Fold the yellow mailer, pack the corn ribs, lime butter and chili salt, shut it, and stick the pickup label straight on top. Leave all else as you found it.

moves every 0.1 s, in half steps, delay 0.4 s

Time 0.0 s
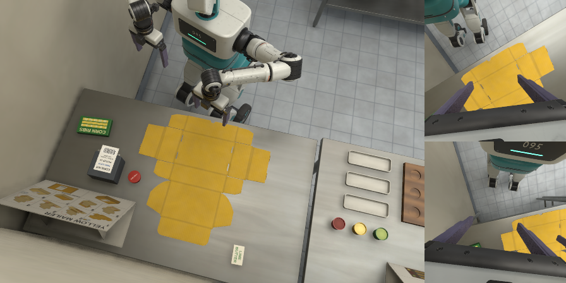C568 R434787463500600500581500442128e404734531 L494803404500600500581500442128e565750426

hold
R500496500 L500496500
R500486500e500486500 L500486500e500486500
R500472500e500470500 L500472500e500470500
R502460501e500460500 L500460500e500460500
R500452500e503458499 L500452500e499456502
R500450500e503458499 L500450500e499456502
R500456500e500460500 L500456500e500458500
R500460500e500460500 L500460500e500460500
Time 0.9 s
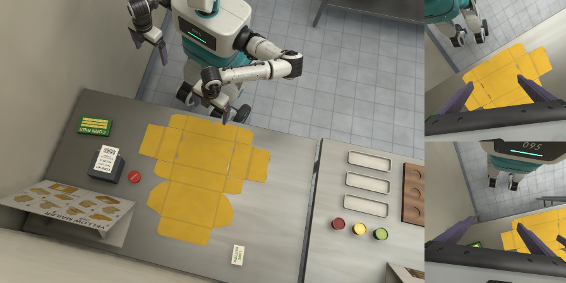C568 R434782463500600500581500442128e405731531 L494798404500600500581500442128e565746426

R500462500e500460500 L500462500e500460500
R500460500e500460500 L500460500e500460500
R500460500e500460500 L500460500e500460500
R500460500e500460500 L500460500e500460500
R500462500e500460500 L500462500e500460500
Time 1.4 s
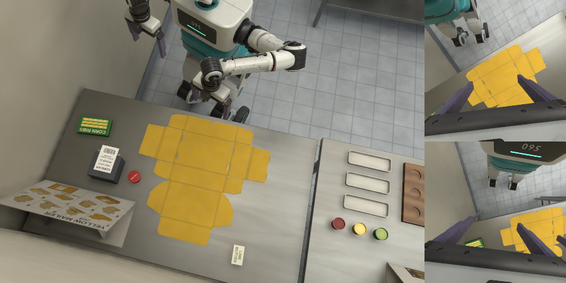C568 R434770463500600500581500442128e405720530 L494786404500600500581500442128e565734426

R500462500e500460500 L500462500e500460500
R500466500e498462499 L500464500e501462498
R500474500e496462500 L500472500e502466496
R500486500e497476501 L500486500e502480496
Le500494500
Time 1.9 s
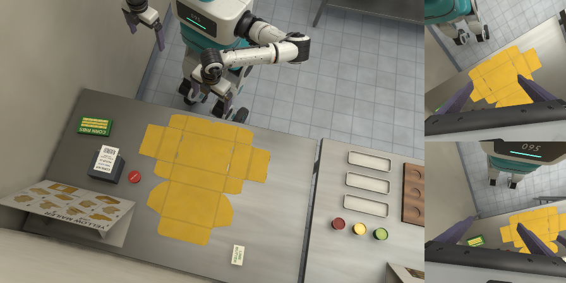C568 R434758463500600500581500442128e405708530 L494774404500600500581500442128e565723426

hold
hold
hold
hold
B500500502
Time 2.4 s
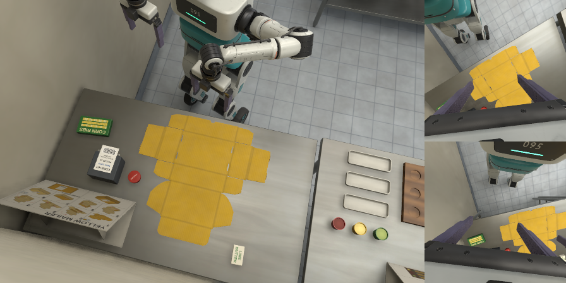C568 R434754463500600500581500441128e404701531 L494770404500600500581500442128e565716426

B500500508
L500500500 B500500515
B500500523
B500500531
L503500499 B500500538
B500500544
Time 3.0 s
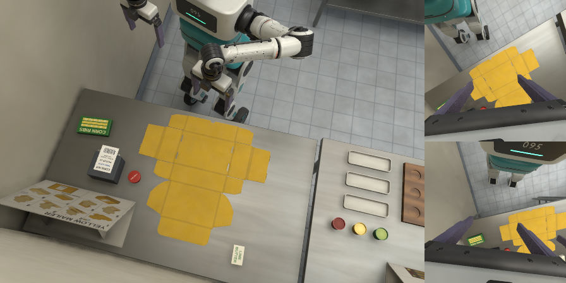C568 R434754462500600500582500442128e404701530 L495769404500600500582500443128e566716426

R503498499 B500500551
B500500557
B500500562
R500500500 L502500501 B500500566
B500500570
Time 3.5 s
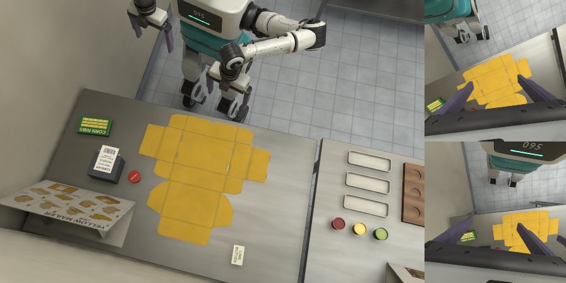C568 R443754454500600500588500453128e405701517 L512770404500600500589500453128e579716436

B500500574
B500500577
B500500579
B500500580
B500500581
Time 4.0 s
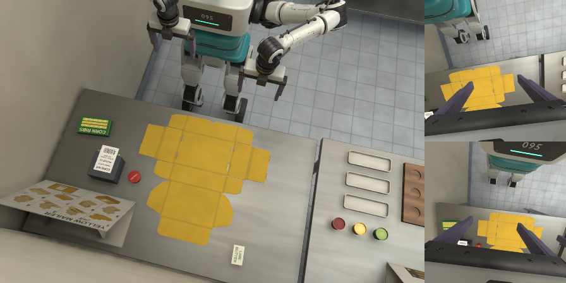C568 R463754442500600500597500476128e411701494 L542770411500600500597500477128e599716458

B500500580
B500500579
R500500500 B500500578
B500500576
B500500573
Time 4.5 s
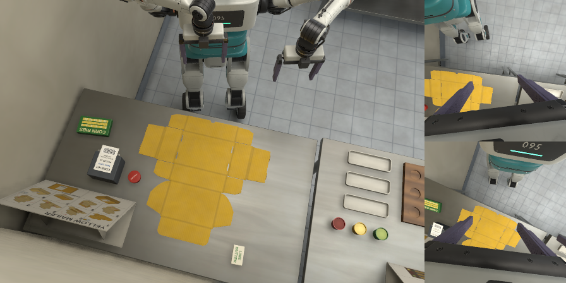C568 R491754435500600500600500507128e425701468 L575770429500600500600500507128e616716491

B500500569
R500500500 B500500565
B500500560
B500500554
B500500548
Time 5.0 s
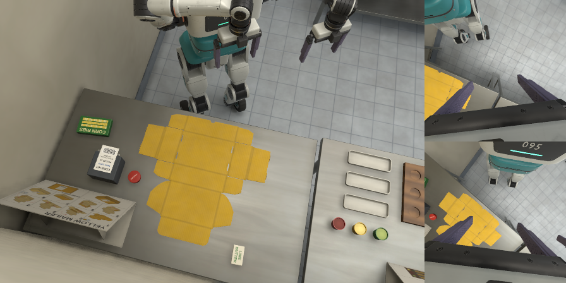C568 R519754436500600500593500536128e446701449 L601770456500600500593500537128e621716527

R498500499 B500500542
L498500499 B500500535
B500500528
L499500497 B500500521
B500500513
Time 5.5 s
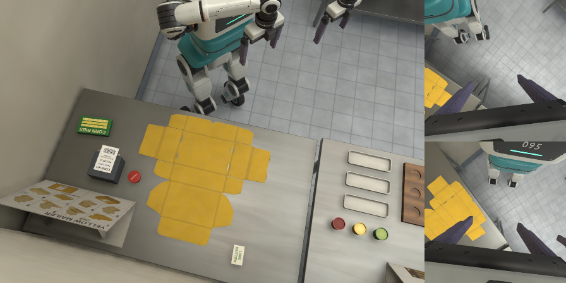C568 R539754443500600500583500556128e465701439 L615770480500600500583500556128e618716554

R498500499
B505500501
B516500500
B528500500
B539500500
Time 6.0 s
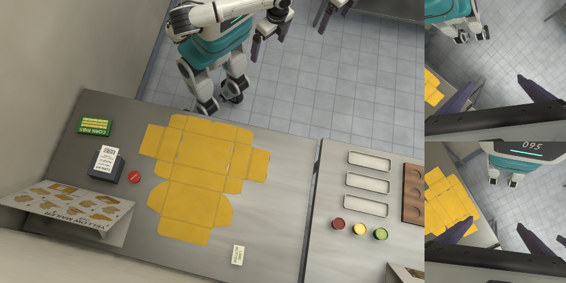C568 R547754447500600500577500564128e474701436 L619770491500600500576500564128e615716565

B548500500
L501500498 B555500500
B559500500
B562500500
B563500500
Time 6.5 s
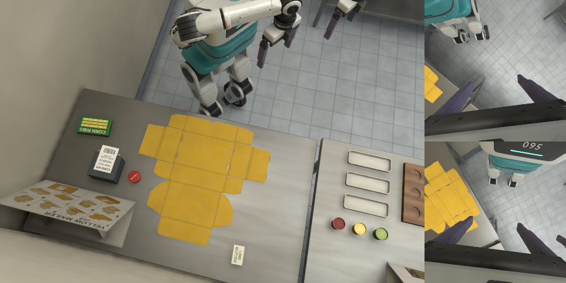C568 R554754439500600500577500564128e481701427 L626770483500600500576500564128e622716557

B561500499
B557500499
B551500500
B543500500
B533500500
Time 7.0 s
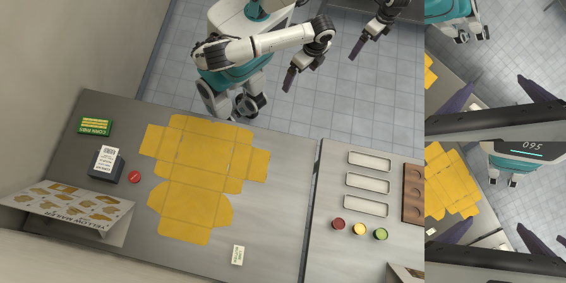C568 R576754413500600500577500564128e503701401 L648770457500600500576500564128e644716531

B522500500
B510500500
B502500497
B499500490
B499500481
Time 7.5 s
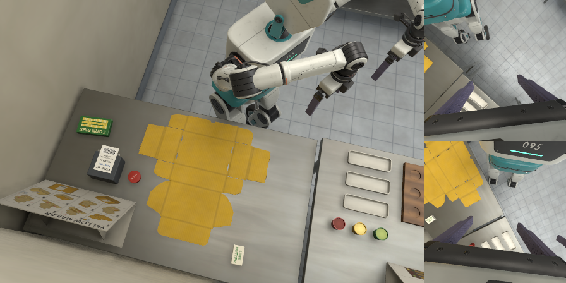C568 R593754392500600500577500564128e520701381 L665770436500600500577500564128e661716511

B500500472
R499500497 L499500497 B501500464
L499500497 B501500456
B500500448
B500500442
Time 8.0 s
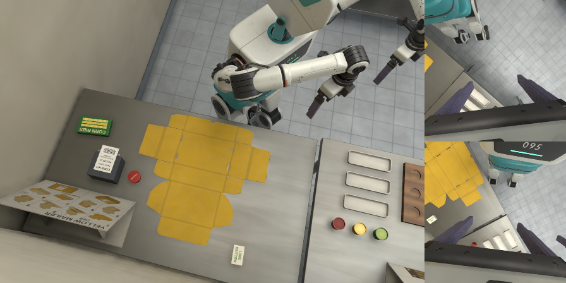C568 R592754390500600500579500562128e519701380 L665769432500600500578500562128e663716505

R498500499 B500500436
B500500431
L498500499 B500500427
B500500424
B500500422
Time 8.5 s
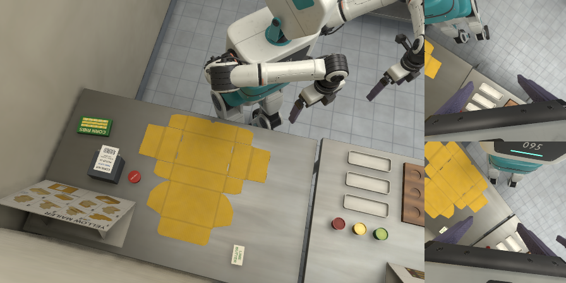C568 R576754383500600500588500547128e502701387 L656770411500600500588500547128e668716484

B500500421
B500500421
B500500422
B500500424
B500500427
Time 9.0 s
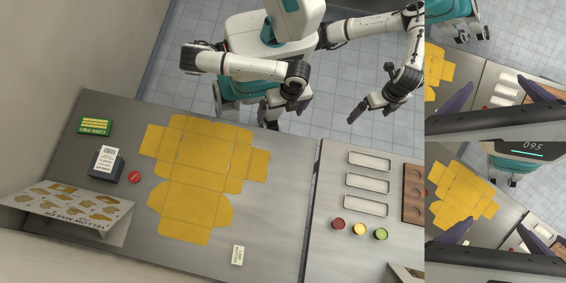C568 R550754378500600500598500520128e480701403 L634770382500600500598500520128e666716449

B500500431
B500500436
B500500442
B500500449
B500500456
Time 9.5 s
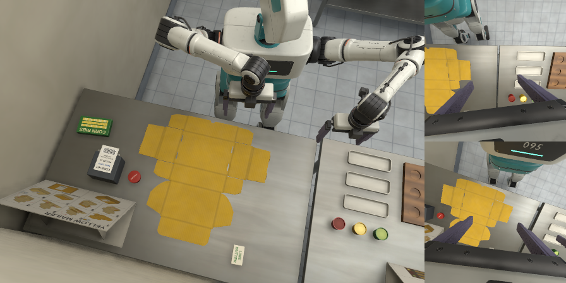C568 R522754382500600500599500490128e463701426 L604770361500600500599500490128e654716415

B500500463
L503500499 B500500471
R503500499 B500500480
B500500490
L502500501
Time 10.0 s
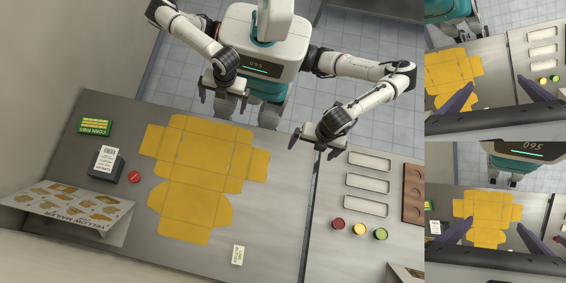C568 R503754390500600500595500468128e455701446 L578770351500600500595500469128e639716393

hold
hold
hold
hold
L500500496498500499500
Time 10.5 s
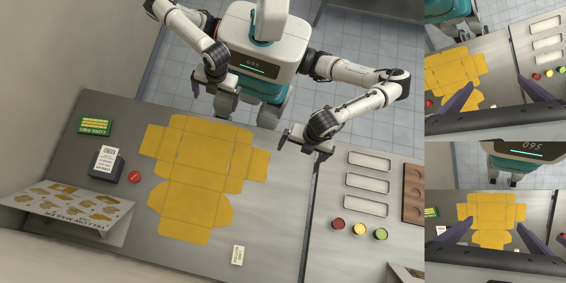C568 R498754393500600500593500462128e454701452 L571770350500600500593500462128e634716387

L502500484494502500500
L506500466489506500500
L508500445483510499500
L513498427476512496500
L520492411470514494500
L527486394463518489500
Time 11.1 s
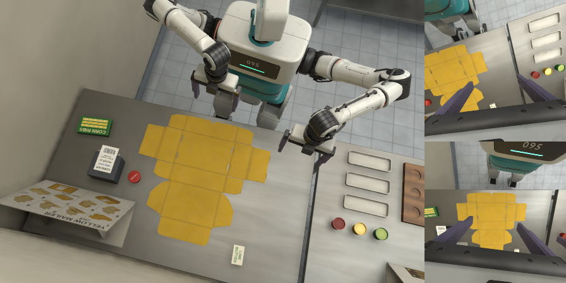C568 R498754393500600500593500462128e454701451 L571770347500600497592498461128e634716388

L534476380459524483500e495494502
L545462369455528477500e494492504
L555448362450530469500
L564432362448532459500
L571414365450532449500
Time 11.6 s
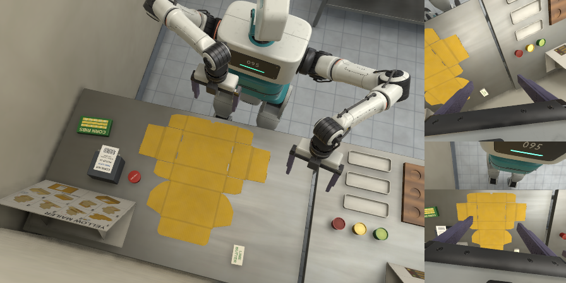C568 R498754393500600500593500462128e454701452 L577767323504595470585480451128e634717387

L574396373450532438500
L574382384453532426500e498498499
L570370399456530417500e500500500
L563364416459526410500
L554360433464522403500e499500502
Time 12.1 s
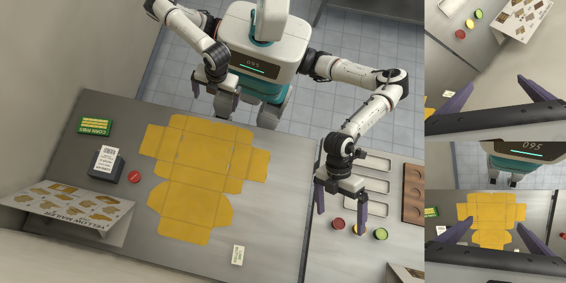C568 R498754393500600500593500462128e454701452 L594749286521567429551431449128e632715387

L540362451470516399500e501502498
L526370463476510397500e499500497
L513380475479504394500e496498498
L501396483483500395500e498500499
L491412490487496401500e498500499
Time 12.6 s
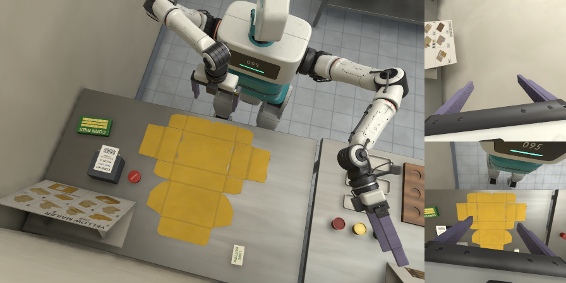C568 R498754393500600500593500462128e454701452 L612713262533513406466409476128e631715387

L487428495491492407500e497498501
L484442498492490414500e497500501
L482456497493490423500
L484470496495490433500e500500500
L486478498498490443500e503502499
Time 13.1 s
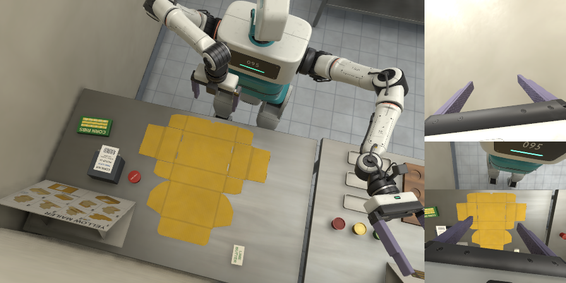C568 R498754393500600500593500462128e454701452 L613684256522470407404476485128e630714386

L490486498497492455500e503502499
L492492499499494467500e501500498
L496496498499496480500
L498498499499498491500
L500500500
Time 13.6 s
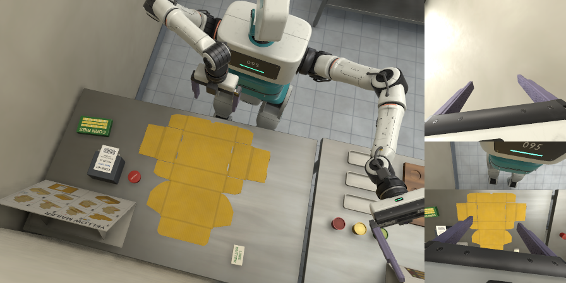C568 R498754393500600500593500462128e454701451 L609675255506457410411539475128e629714387

hold
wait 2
L506500500500500504500
L516502502501502509500
L526502504501504513500
L537504505503506519500
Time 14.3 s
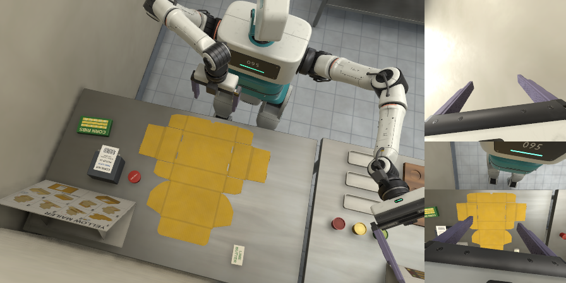C568 R498754393500600500593500462128e454701451 L608674255503456410418551473128e629714387

L546508508505508524500e524500516
L554510510505510530500e528500520
L562514513504512536500e535506519
L568520513506512544500e543512522
L572526515505516550500e546516525
